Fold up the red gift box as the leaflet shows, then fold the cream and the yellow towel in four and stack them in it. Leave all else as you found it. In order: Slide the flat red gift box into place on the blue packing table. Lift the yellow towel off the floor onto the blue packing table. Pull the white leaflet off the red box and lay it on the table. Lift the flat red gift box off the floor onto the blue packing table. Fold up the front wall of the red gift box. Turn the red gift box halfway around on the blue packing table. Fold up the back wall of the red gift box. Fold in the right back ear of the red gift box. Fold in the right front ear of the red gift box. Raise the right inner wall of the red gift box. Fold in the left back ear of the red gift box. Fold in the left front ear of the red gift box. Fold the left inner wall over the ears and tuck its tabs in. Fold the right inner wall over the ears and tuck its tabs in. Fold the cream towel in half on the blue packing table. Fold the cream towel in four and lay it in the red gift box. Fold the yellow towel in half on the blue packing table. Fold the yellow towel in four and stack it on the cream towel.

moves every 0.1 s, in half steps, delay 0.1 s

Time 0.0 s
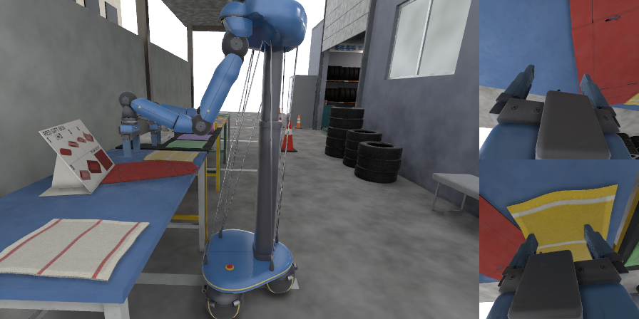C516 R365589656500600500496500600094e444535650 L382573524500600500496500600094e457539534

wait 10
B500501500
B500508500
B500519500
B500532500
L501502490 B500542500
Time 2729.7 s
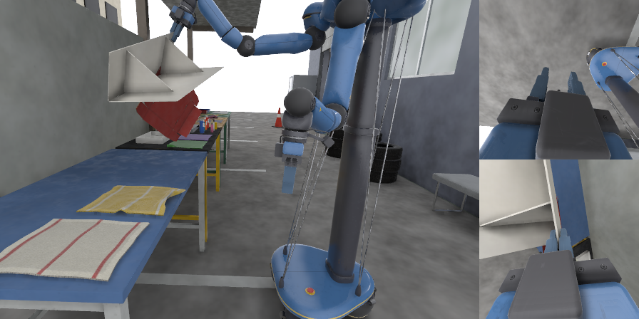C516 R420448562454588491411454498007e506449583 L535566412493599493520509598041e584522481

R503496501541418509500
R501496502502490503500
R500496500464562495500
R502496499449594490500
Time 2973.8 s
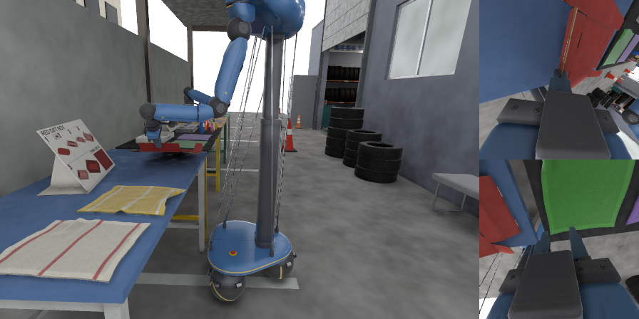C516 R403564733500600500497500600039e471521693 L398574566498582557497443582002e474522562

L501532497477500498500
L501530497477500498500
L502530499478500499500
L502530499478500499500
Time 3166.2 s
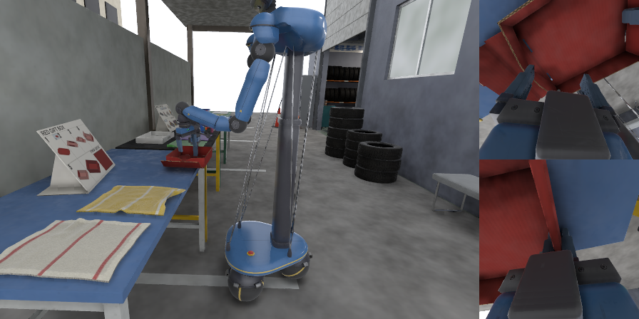C516 R427609666500600505503495600014e505546677 L426584609507598518560481578094e497543579

L496502517506466494500
L496502517506466491500
L495502515506466491500
L497504514505466490500
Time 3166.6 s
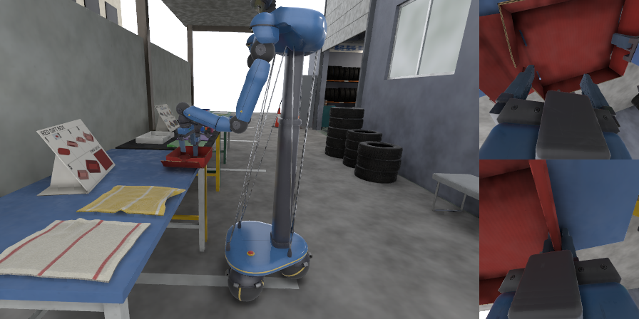C516 R427609666500600505503495600014e505546677 L426584613506597525533474591094e498543578

L498504515505466490500
L496504517505466490500
L496506517505466490500
L496506517506466487500
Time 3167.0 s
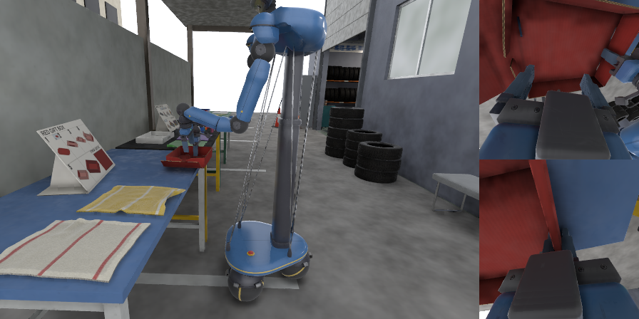C516 R427609666500600505503495600014e505546677 L427584616506595531506469595094e499543578

L496506517506468487500
L495506518508468486500
L497508518506468484500
L497508518507470481500
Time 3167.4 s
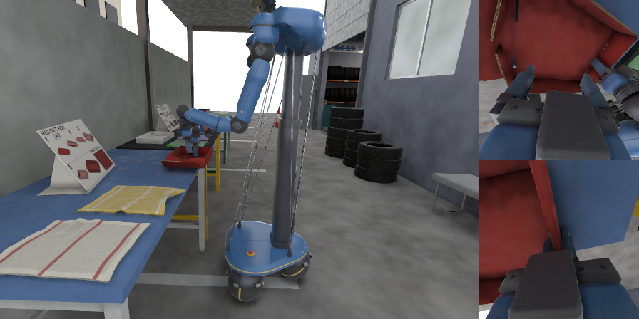C516 R427609666500600505503495600014e505546677 L427585619507593537478465591094e499543578

L497510518507472481500
L496510519507470481500
L496510519509470480500
L496510519509472480500
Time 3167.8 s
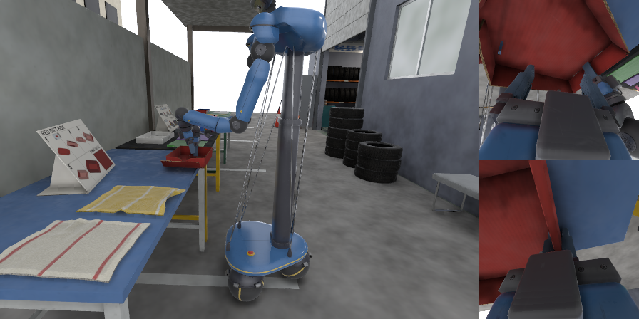C516 R427609666500600505503495600014e505546677 L428587623511589545453465581094e498543578

L496510519509472480500
L495510518510470482500
L495510518509470480500
L496510519509470480500
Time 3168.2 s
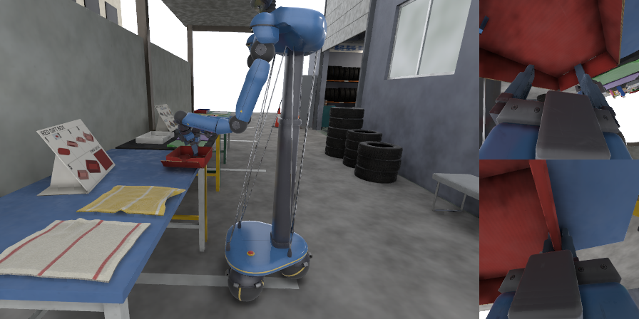C516 R427609666500600505503495600014e505546677 L428588627513583554432468566094e497543578

L496510519507472481500
L496510519507472481500
L496510519509470480500
L495510518509470480500
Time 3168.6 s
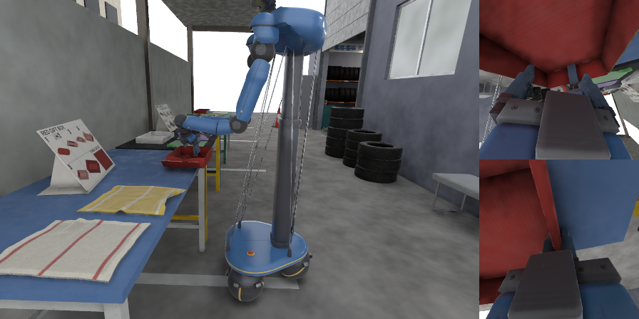C516 R427609666500600505503495600014e505546677 L428590630512579560417475549094e498543578

L495510518509472480500
L496510519509472480500
L494512520509470480500
L492512521509470480500
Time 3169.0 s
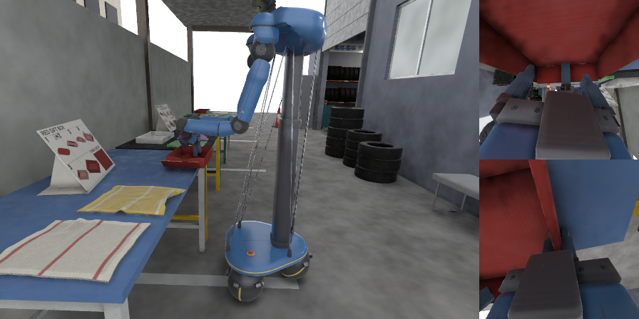C516 R427609666500600505503495600014e505546677 L428592634508572569404487525094e500544577

L494514525512472481500
L494520532514474481500
L493526542518478484500
L494536554524486489500
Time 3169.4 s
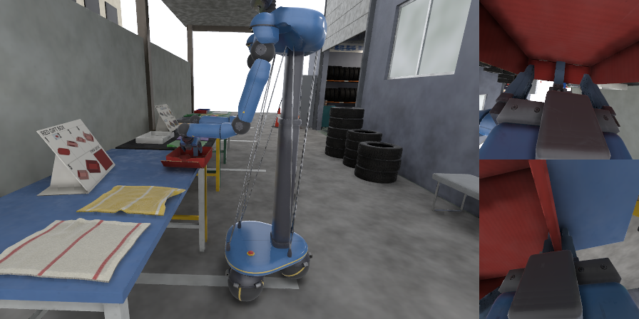C516 R427609666500600505503495600014e505546677 L428595641503563577400500505094e501544577

L496542562527494497500
L497536559522500501500
L497528552514500500500
L495520541507500500500
